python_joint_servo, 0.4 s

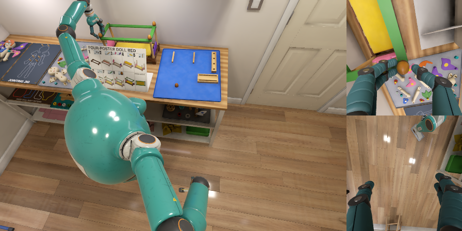R joints 65 134 -113 144 69 -36 -22, 112 -456 64, 1 1 -100, 64 77 1, 126, tips 0 -75 146, 12 74 147, -12 74 147. L joints 57 100 -51 45 -76 94 164, 331 748 247, 1 -1 -100, -93 -37 0, 29, tips 0 24 145, 12 -23 147, -12 -23 146. Torso joints 473. Base. Camera -9 -498 1024, 30 41 -86, 74 -67 -5
right.servo_j([1.130, 2.335, -1.971, 2.508, 1.207, -0.634, -0.382])
right.gripper.move(0.126)
right.move_thumb(0.000, -0.075, 0.146)
right.move_index(0.012, 0.074, 0.147)
right.move_middle(-0.012, 0.074, 0.147)
left.servo_j([0.995, 1.742, -0.893, 0.777, -1.332, 1.632, 2.870])
left.gripper.move(0.029)
left.move_thumb(0.000, 0.024, 0.145)
left.move_index(0.012, -0.023, 0.147)
left.move_middle(-0.012, -0.023, 0.146)
torso.move(0.473)
base.move(0.000, 0.000, 0.000)

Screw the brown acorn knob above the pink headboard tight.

left.servo_j([0.988, 1.749, -0.890, 0.787, -1.327, 1.631, 2.806])
left.gripper.move(0.016)
left.move_thumb(0.000, 0.016, 0.145)
left.move_index(0.012, -0.016, 0.147)
left.move_middle(-0.012, -0.016, 0.146)
